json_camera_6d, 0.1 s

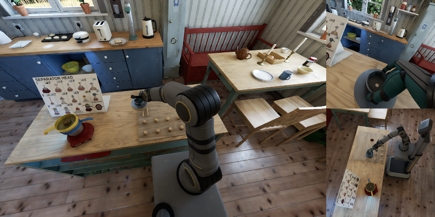R -164 -51 733, -47 56 68, -5 -79 62, 39, tips 13 5 105, 13 74 105, 5 38 52. Base. Head -8 52. Camera 724, 0 -62 -79
{"arm": {"position": [-0.164, -0.051, 0.733], "rotation": [-0.881, -0.256, -0.396, -0.048, -0.787, 0.616], "gripper": 0.039, "thumb": [0.013, 0.005, 0.105], "index": [0.013, 0.074, 0.105], "middle": [0.005, 0.038, 0.052]}, "base": [0.000, 0.000, 0.000], "head": [-0.148, 0.908]}

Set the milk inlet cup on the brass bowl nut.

{"arm": {"position": [-0.226, -0.031, 0.696], "rotation": [-0.869, -0.165, -0.467, -0.178, -0.776, 0.606], "gripper": 0.023, "thumb": [0.014, 0.020, 0.104], "index": [0.013, 0.060, 0.105], "middle": [0.005, 0.038, 0.052]}, "base": [0.000, 0.000, 0.000], "head": [-0.148, 0.908]}
